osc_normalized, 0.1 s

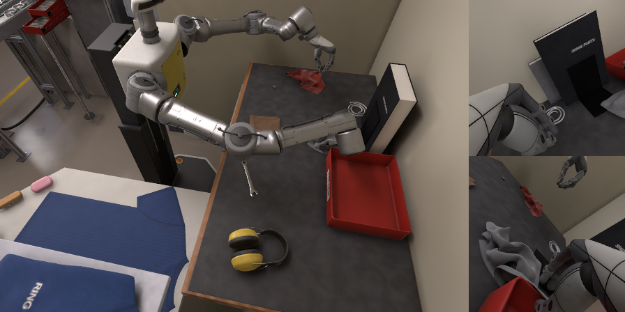R 846 -140 999, 27 18 -95, 5 98 20, 24, tips 15 30 134, 25 71 135, 6 70 135, -11 70 131. L 733 187 1124, 10 -17 -98, -99 1 -10, 0, tips 18 -46 134, 26 -56 136, 7 -55 135, -11 -56 132. Base. Camera 554 -904 1820, -12 61 -78, 98 19 -1

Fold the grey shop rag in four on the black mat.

[-0.004, 0.001, 0.016, 0.000, 0.000, 0.000, 0.65, 0.006, 0.015, -0.003, 0.000, -0.012, 0.000, 0.000, 0.000, 0.000, 0.000, 0.000, 0.000, 0.000, 0.000, 0.000, 0.000, 0.000, 0.000, 1.00, 0.000, 0.000, 0.000, 0.000, 0.000, 0.000, 0.000, 0.000, 0.000, 0.000, 0.000, 0.000, 0.000, 0.000, 0.000]
